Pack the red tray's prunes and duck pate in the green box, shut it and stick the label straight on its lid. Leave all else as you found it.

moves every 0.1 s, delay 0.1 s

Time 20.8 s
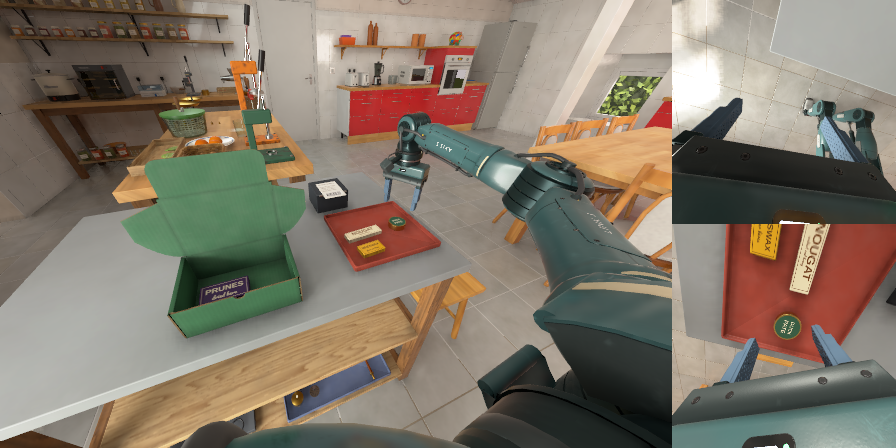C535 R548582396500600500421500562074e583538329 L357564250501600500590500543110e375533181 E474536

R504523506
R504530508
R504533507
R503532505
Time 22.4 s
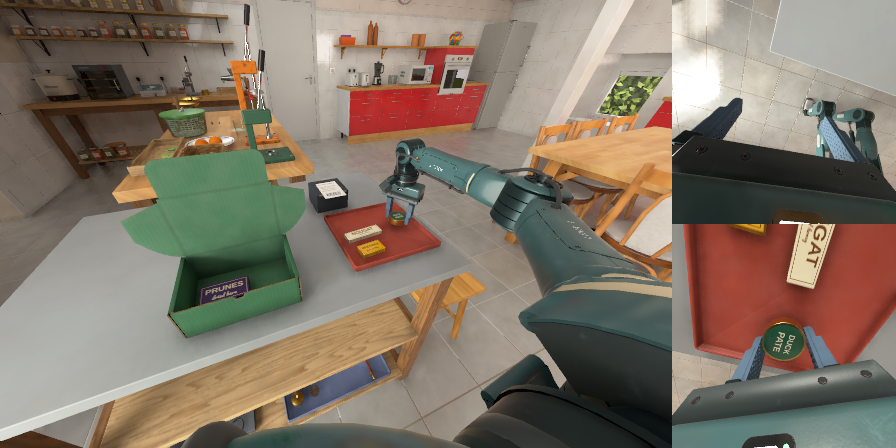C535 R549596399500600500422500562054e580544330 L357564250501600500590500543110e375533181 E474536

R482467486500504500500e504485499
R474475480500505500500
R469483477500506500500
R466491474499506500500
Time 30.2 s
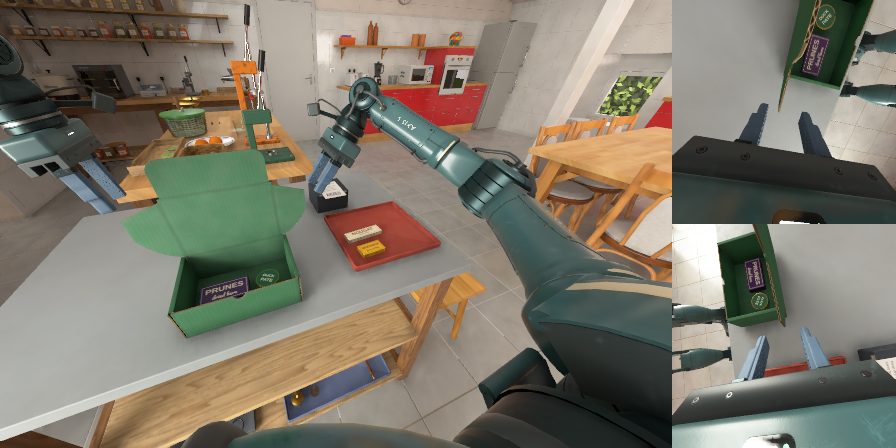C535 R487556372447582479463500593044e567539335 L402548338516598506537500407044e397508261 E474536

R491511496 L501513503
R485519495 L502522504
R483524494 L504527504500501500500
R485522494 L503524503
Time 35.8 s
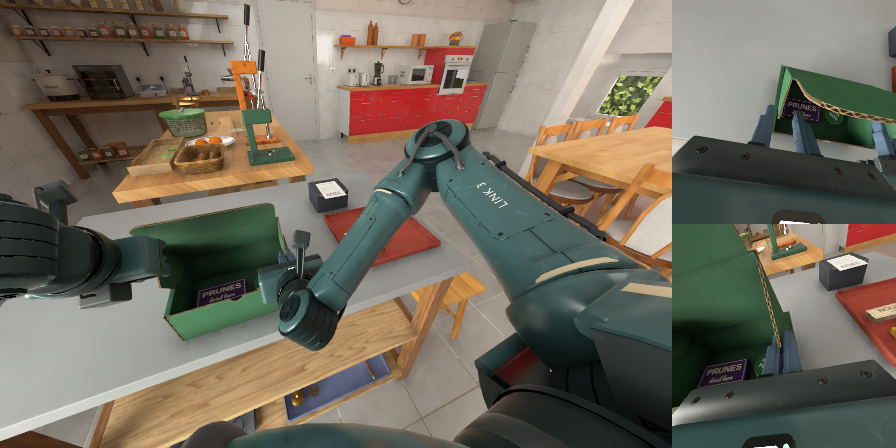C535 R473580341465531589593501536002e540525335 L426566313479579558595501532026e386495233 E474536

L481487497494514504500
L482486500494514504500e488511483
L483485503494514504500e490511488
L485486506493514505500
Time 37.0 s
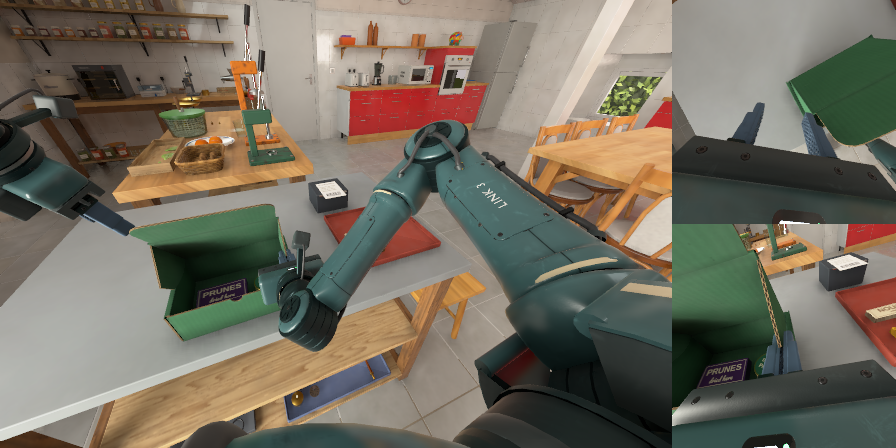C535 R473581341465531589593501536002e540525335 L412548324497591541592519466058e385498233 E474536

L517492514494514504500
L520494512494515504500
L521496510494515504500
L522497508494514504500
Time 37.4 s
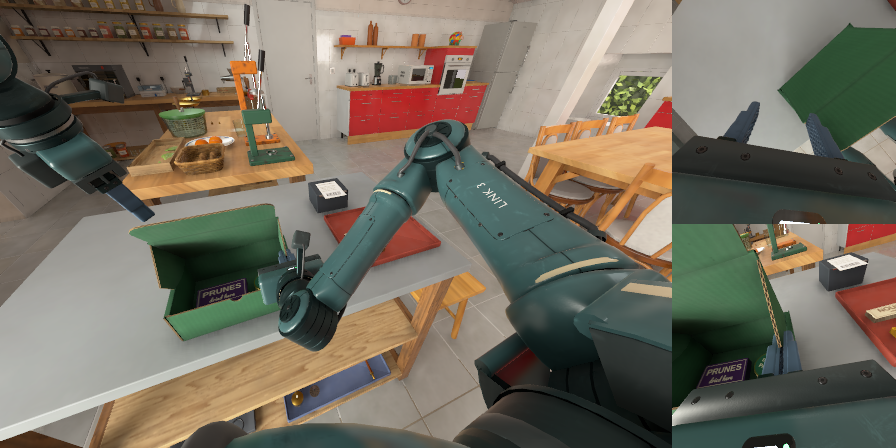C535 R473581341465531589593501536002e540525335 L419544330500595532581519444066e391496243 E474536

L523498508494514504500
L523498508494514504500
L523498507494514504500e521496520
L523498507494514504500
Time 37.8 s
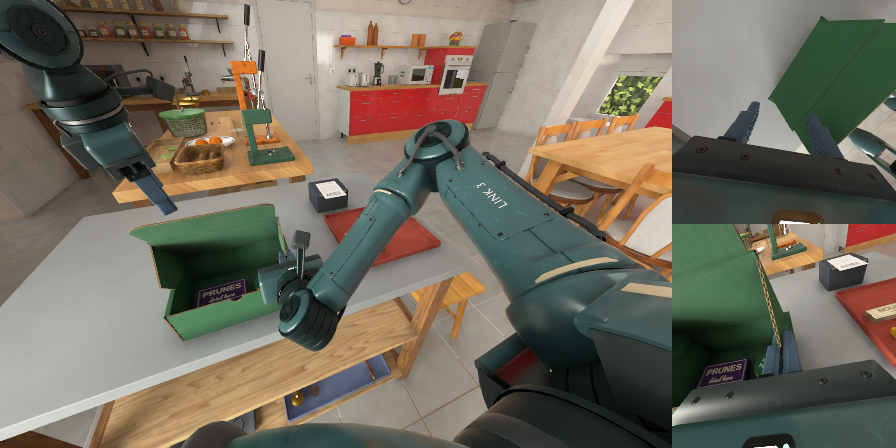C535 R473581341465531589593501536002e540525335 L429543334500597523565517426066e399496253 E474536

L523498507494514504500
L522500508494514504500
L520500507494513504500
L515500505496509503500
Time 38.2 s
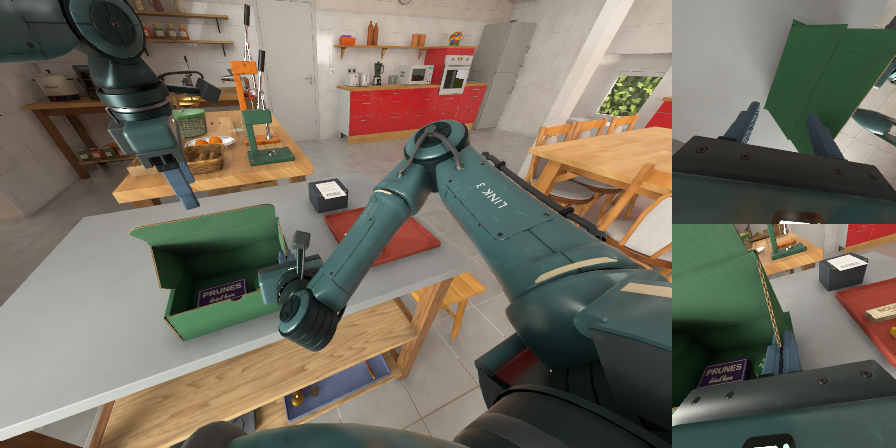C535 R473581341465531589593501536002e540525335 L439542337498599514546513412066e409496262 E474536

L509500503498506501500
L504500502499503500500
hold
hold
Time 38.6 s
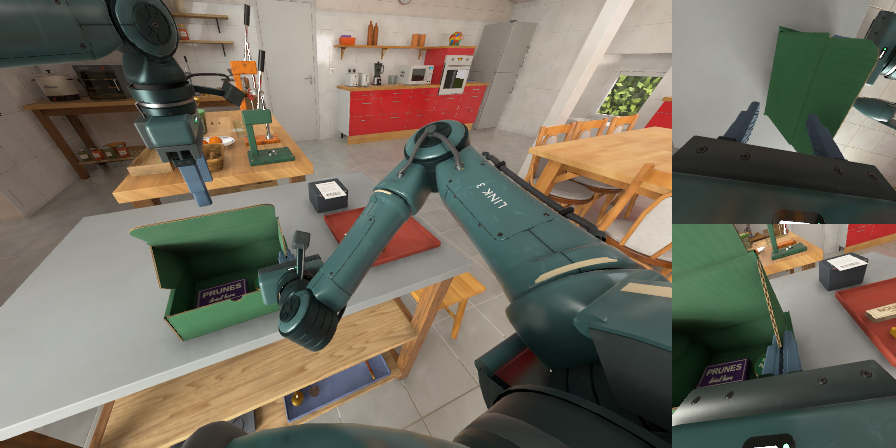C535 R473581341465531589593501536002e540525335 L444542339497599510536510407066e414497266 E474536

hold
L500503496
L501506491
L502510486e490495490
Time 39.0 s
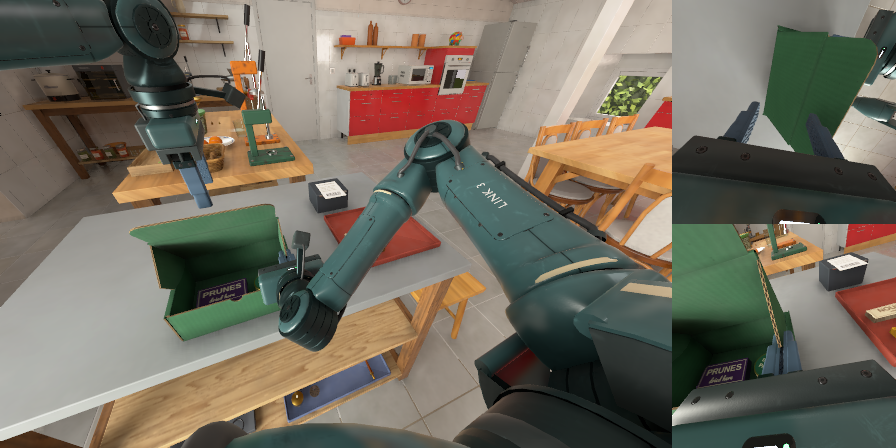C535 R473581341465531589593501536002e540525335 L444543337496599510537510407066e413497266 E474536

L503513483
L504516483
L504520486
L503524490
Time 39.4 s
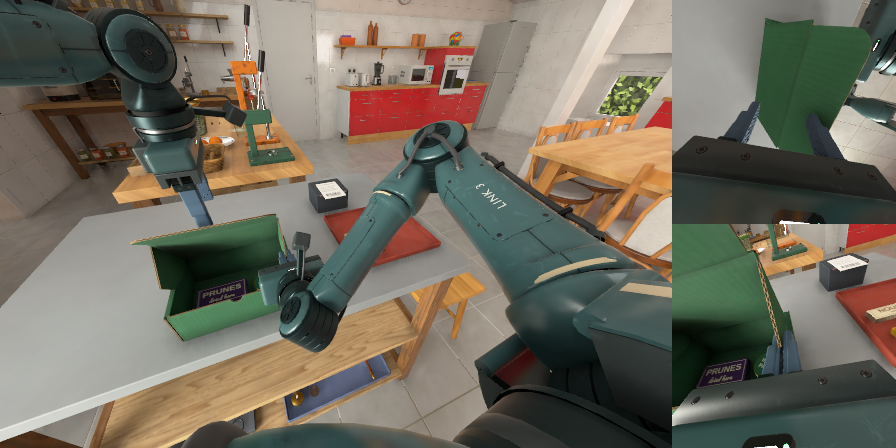C535 R473581341465530589593501537002e540525335 L446549331497599510537511408066e408495262 E474536

L501526494
L499526499
L497526504500501501500e499508505
L496523507e501507506
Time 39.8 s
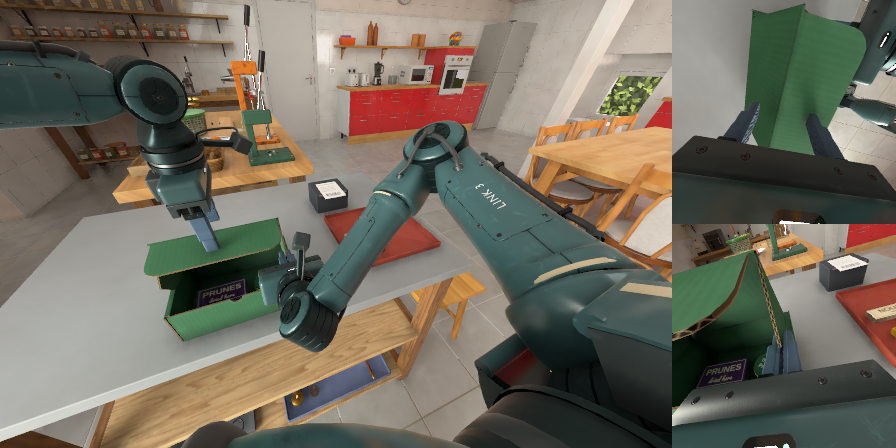C535 R473581341465530589593501537002e540525335 L447559329497600510537510408066e405499262 E474536

L496519507500500501496e501508506
L497514505e501506505
L498509505500500500479
L498507505499500500500
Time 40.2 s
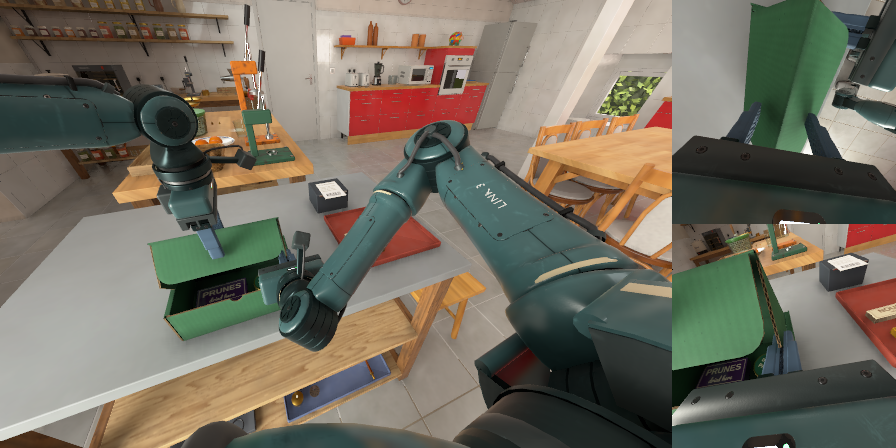C535 R473581341465531589593501536002e540525335 L446565331497600509537510407058e406501264 E474536

L498506505498500500500
L498506504497500499500
hold
L499505502
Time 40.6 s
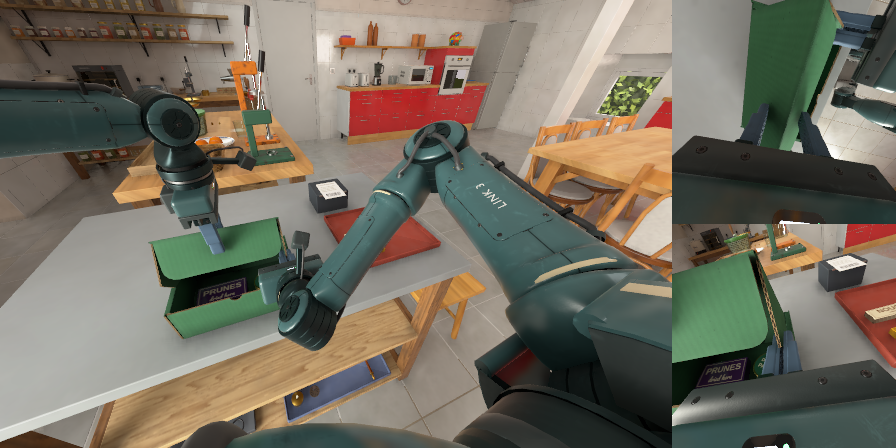C535 R473581341466531589593500536002e540525335 L445566332498600507537507407042e406503266 E474536

L499505502499500500500
hold
L499504501
R500500499
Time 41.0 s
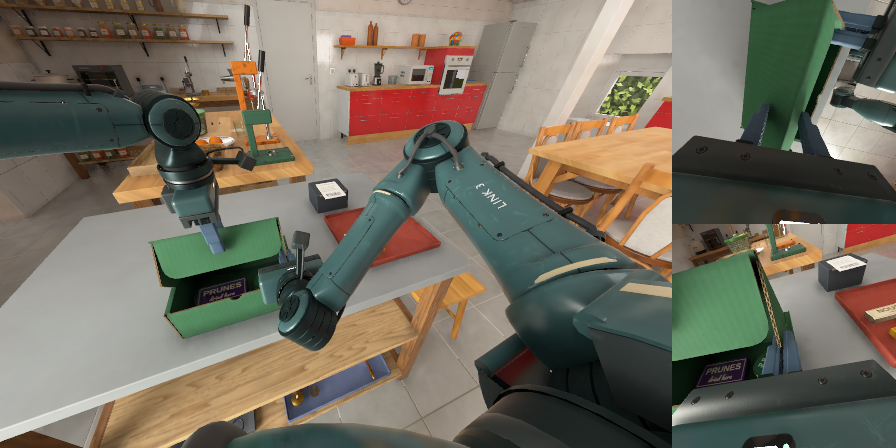C535 R473581341466530589593500536002e540525335 L445566332498600506536506407042e407503266 E474536

hold
R500500499499499501524
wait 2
R500500501500500500500
hold
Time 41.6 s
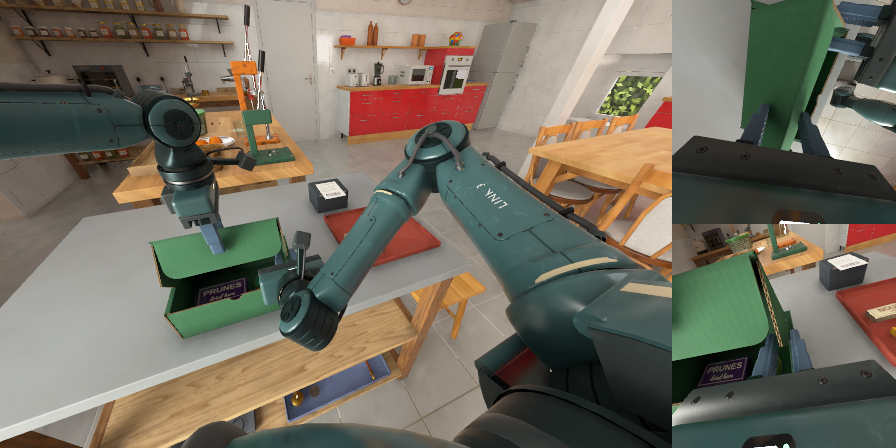C535 R473581341465531588593501537024e540525335 L445566332498600506536506407042e407503266 E474536

hold
hold
R501500497500501500500
R503499493500502500500e493497499
R506498484499504500500e483492496
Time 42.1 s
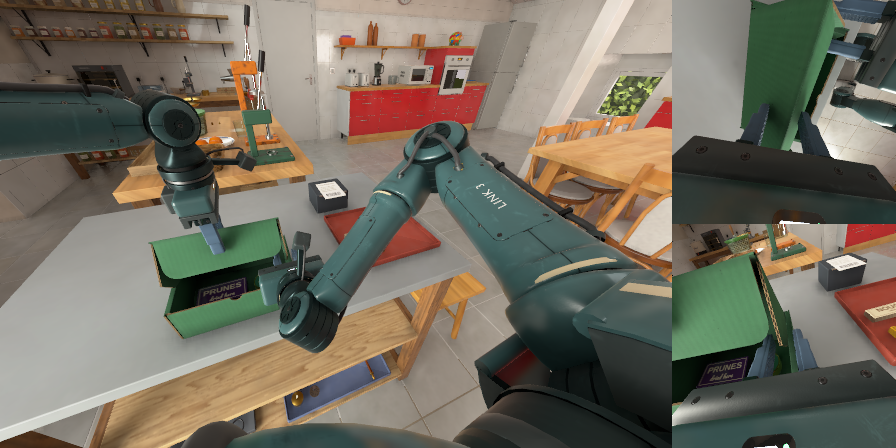C535 R473581340466531589593501536026e540525335 L445566332498600506536506407042e407503266 E474536

R510497477500506500500e473489493
R514497480500506500500e476488492
R519497490500507500500e487487494 L499503501
R526496505500508500500e504484497 L500505499502500501500
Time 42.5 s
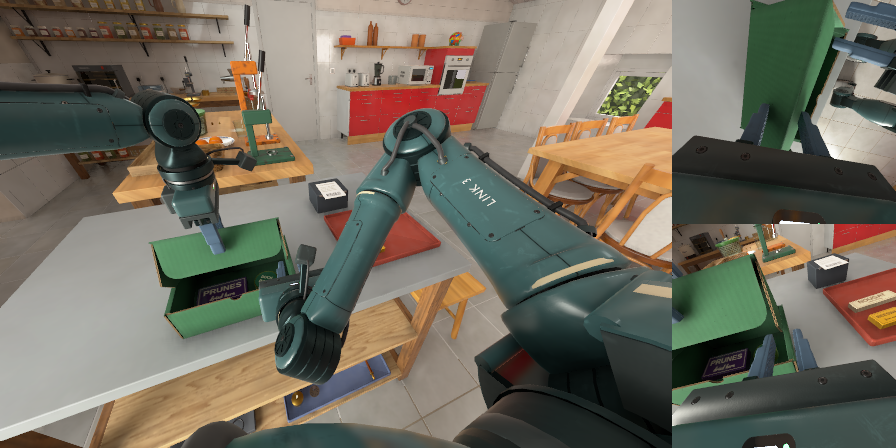C535 R479579332473531591596501528026e531521333 L445566332498600506536506407042e407503266 E474536

R530495518500507499530e521484500 L500508497506500503500
R527496524499504496500 L501511495510500505500
R520497526499501493500 L502514493513500506500
R512499523498497490500 L503516492515499506500
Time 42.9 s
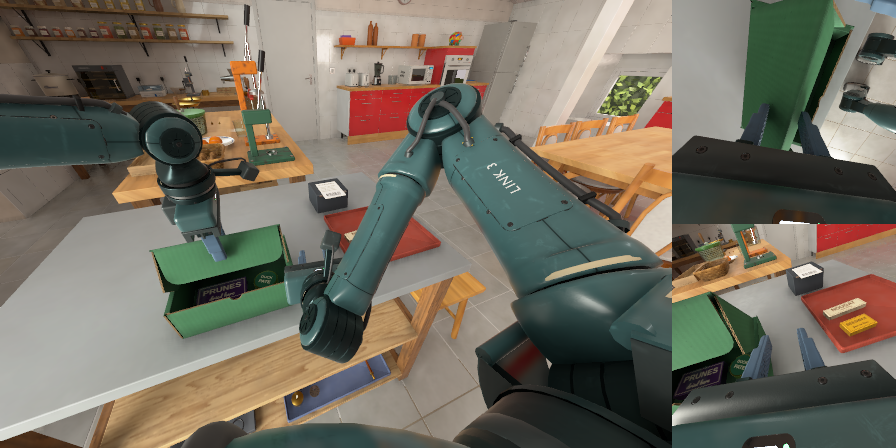C535 R490577339481532593598498520041e538514332 L446569330493598517536519408042e405501264 E474536

R507501520498493487500 L503517492516500506500e499488490
R505501519498492486500 L502517493516500506500e503488493
R505501518497492487500e526489495 L502516493515500506500e505491497
R505502517497491487500e531496497 L503515493512500504500e505495501
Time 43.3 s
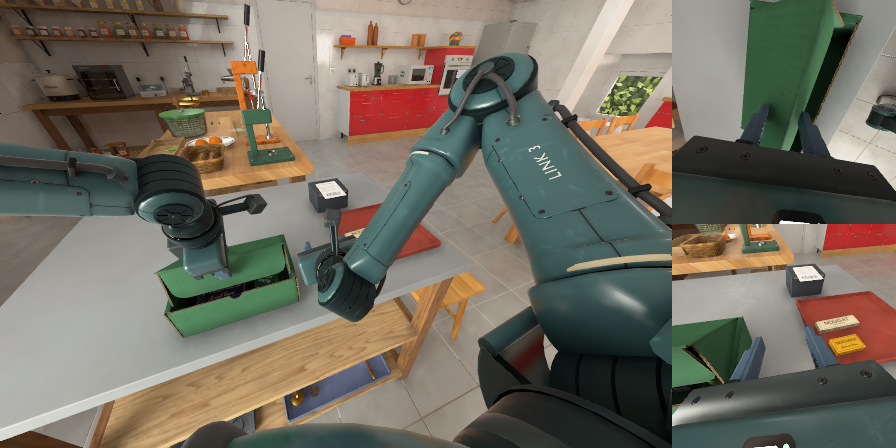C535 R494577348479538590593480530056e550507330 L447576327484590541533544416042e404496259 E474536

R505502518498491486500e531501498 L504514493507500502507
R505501518498491486500e528502496 L504511492498500499500
R506501518498491487500e527503495 L504508491491500497531
R506501518498492487500e526504496 L503506491487500495500
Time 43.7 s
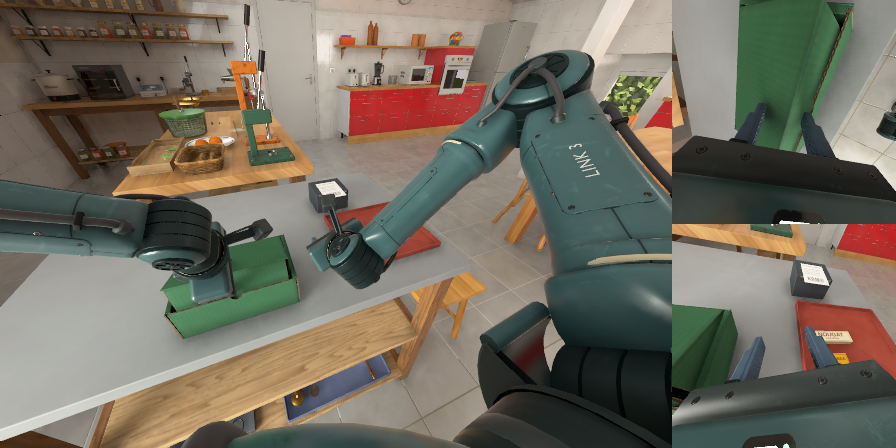C535 R496578356476546585582463543056e563506329 L449581323482587545532549419055e406496260 E474536

R506502517497492486500e523505496 L503508491485500494500
R505502518498491486500e520504496 L502510493483500494500
R505502518498491486500e517503496 L502512494483500493500
R506501518499491486500e515505497 L502513495484500493500
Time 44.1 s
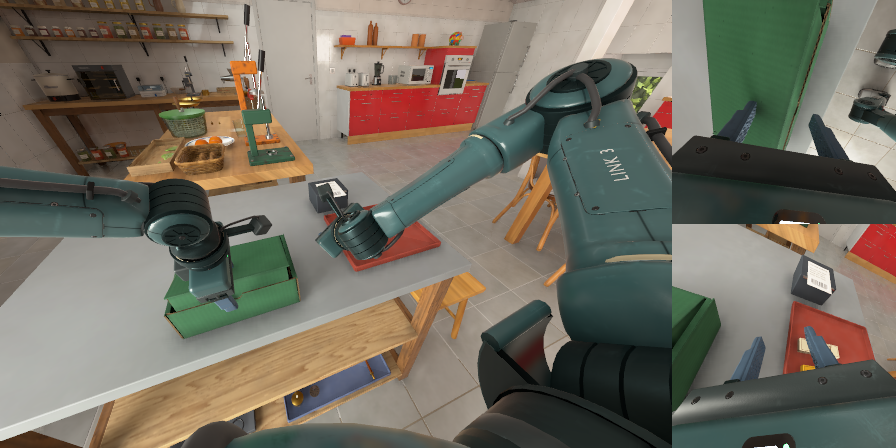C535 R498579364476554581567449554056e573508327 L450584320490596525535527410075e404499261 E474536

R506500518501491487500e513507498 L501511497486500494500
R507501519503491487500e511508499 L501507499490500497500
R506501519504491487500e511508499 L500502499494500498500
R506500519505491488500e510510499 L500491499
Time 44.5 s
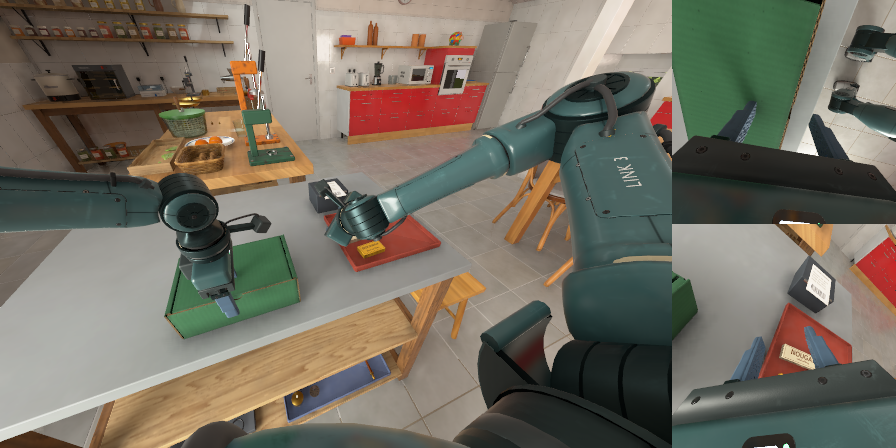C535 R501579372477557579547436561056e579511326 L450588319496600508536509407075e403506265 E474536

R506500518506490488500e510510499 L500482500
R506500518506490488500e510509499 L500481501
R506500519506491488500e508510500 L500487500
R505500519506491488500e508510500 L500493500
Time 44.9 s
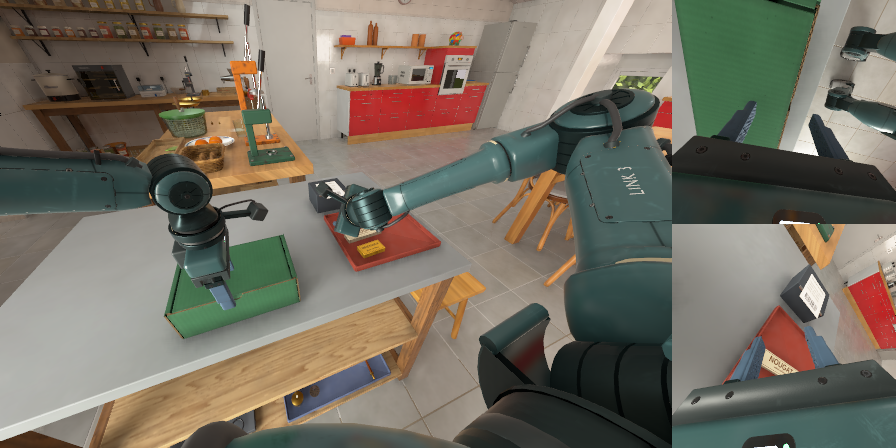C535 R503579381475555580525424560056e583515326 L450581318497600507536507407074e403504263 E474536

R505499518506490489500e507510499
R506500518506490489500e508509498 L500500500
R506500519506490488500e506509499
R505500518506491489500e504509500
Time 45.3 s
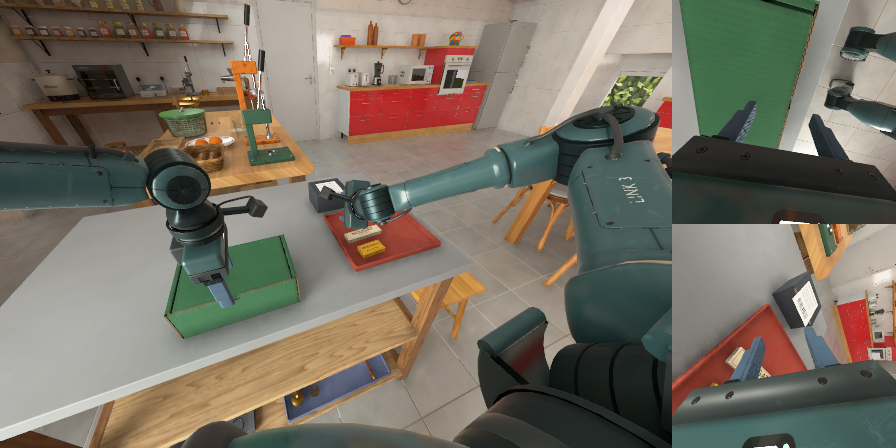C535 R506579389473552581502416554056e586519325 L450580318497600506536507407074e403503263 E474536

R505500516505492490500e506508499
R503500512504494492500e503507500
R502500508503496495500e502505500
Re501503500
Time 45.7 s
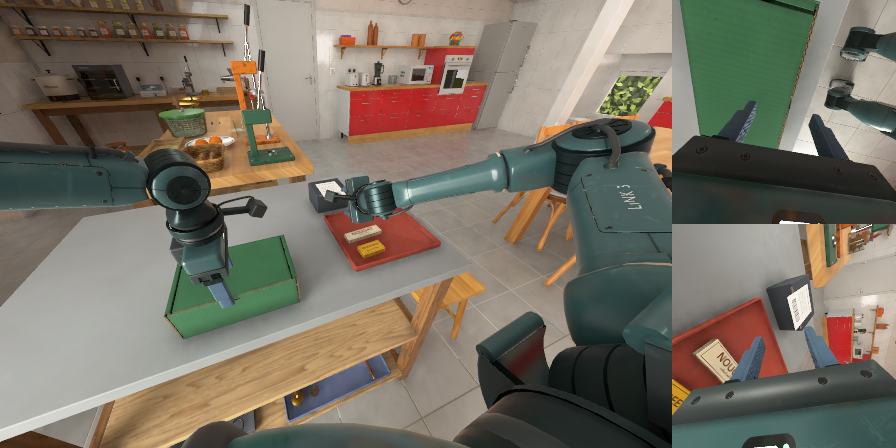C535 R507579395471550582485413548056e588522325 L450580318497600507536507407074e403503263 E474536

R501499501
R500500500500500500500
R500500500
R500500501
R498500506e498504502
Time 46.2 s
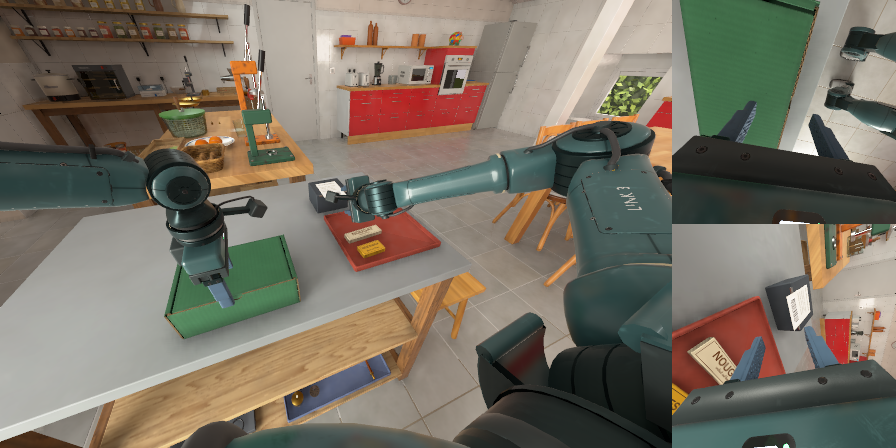C535 R508579396471550582483413547056e589523325 L450580318497600506536507407074e403503263 E474536

R495500512500499500500e496509504
R492501523e491511507
R490502532500499500500e484510510
R489505534500499500500e478504511
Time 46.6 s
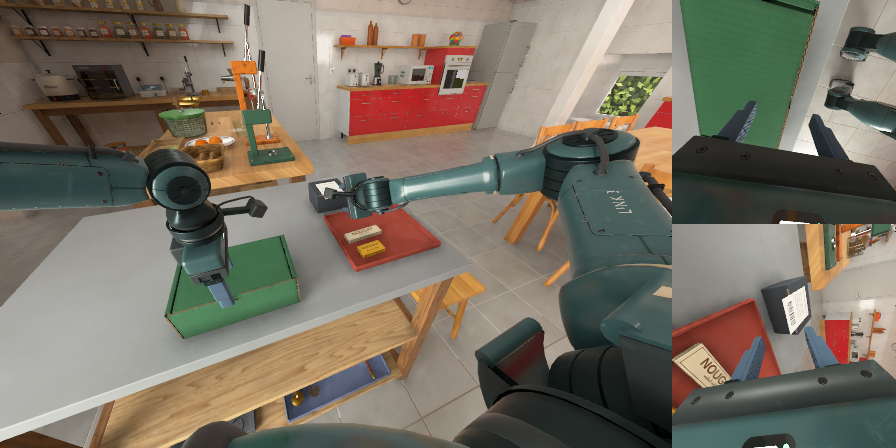C535 R506579402470550581483413547056e586526327 L450580318497600507536507407074e403503263 E474536

R489507533500499500500e476504511
R490509527e478504509
R492509520500499500460e482504507
R495507513500500500460
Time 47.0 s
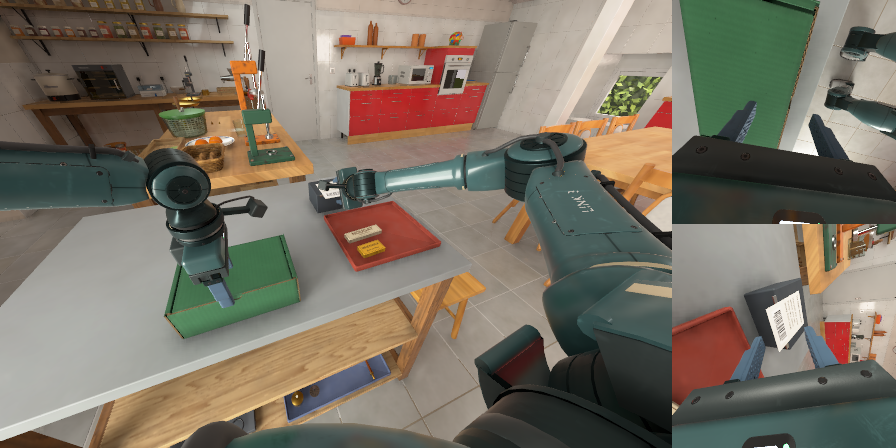C535 R501581416469550581482413547056e576528331 L450580318497600506536507407074e403503263 E474536

R498504507500500500460
R499502503500500500460
R500500502501500500466
hold
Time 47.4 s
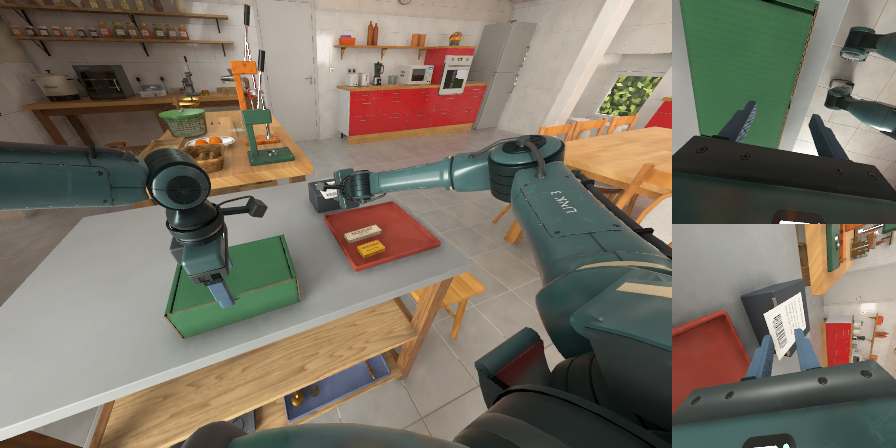C535 R500584419469550580482414547025e573529333 L450580318497600507536507407074e403503263 E474536

hold
hold
hold
hold
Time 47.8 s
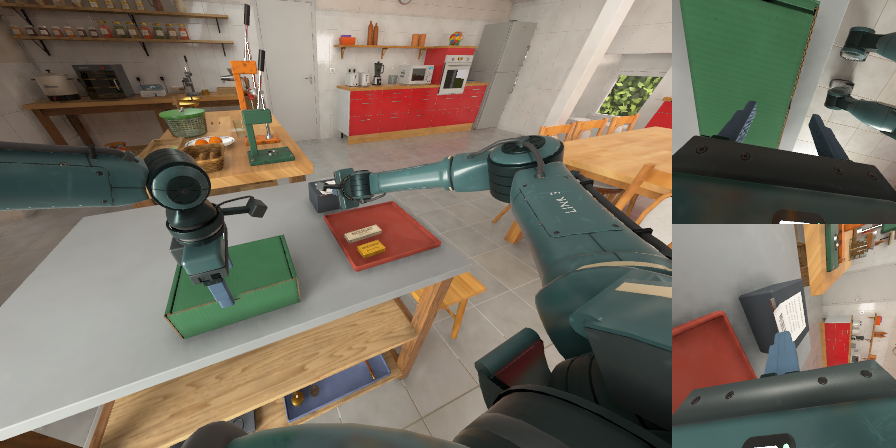C535 R500584420469550581482413547000e573529333 L450580318497600506536507407074e403503263 E474536

hold
R500500500
hold
L499500501500500500460
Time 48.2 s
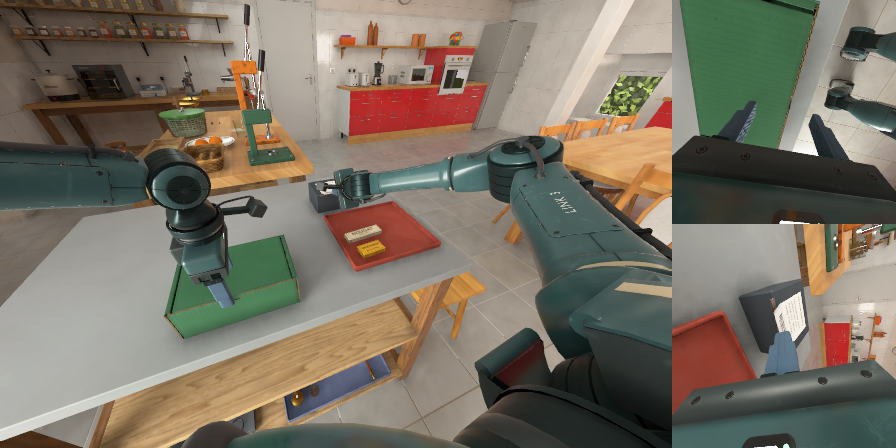C535 R499584420469550581482413546000e573530333 L450580318497600506536507407074e403503263 E474536

R500497500 L495500504500500500460
R500493500 L489500507499500500460
R500487501 L480500513498500499460
R499482501 L472500519498500499460
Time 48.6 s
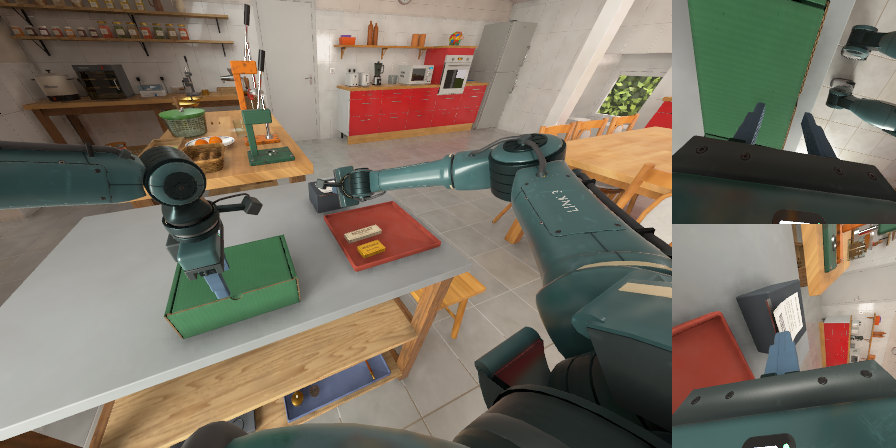C535 R499581420469550581482413546000e573529333 L447580321498600505536506407048e402504263 E474536

R498479499 L467499522498500499460e496509502
R497479497 L466499523498500500466
R494481491 L467500523498500500500
R490484482 L468500521498500499500
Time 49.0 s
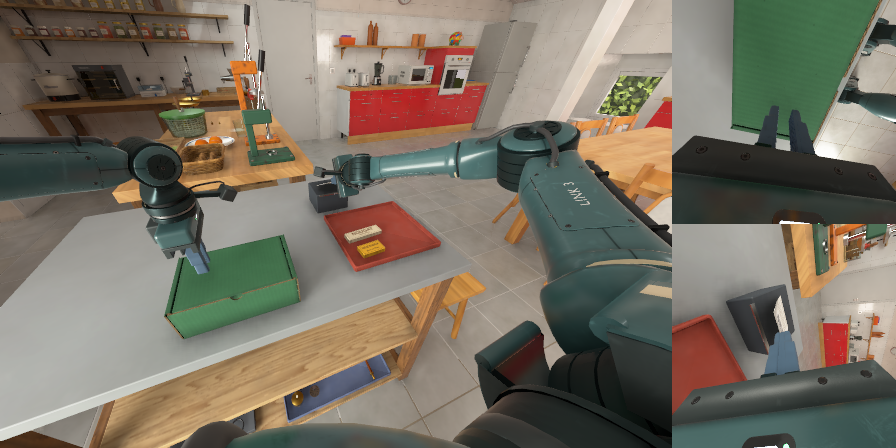C535 R498573419469550581482413546000e574524332 L433580331499600502536502407012e400509264 E474536

R485490473501500501500 L474500517
R481494467502500501500e501496499 L482500512499500500500
R479499463502500501500e497496500 L491500507
R478499462502500501500 L497500503
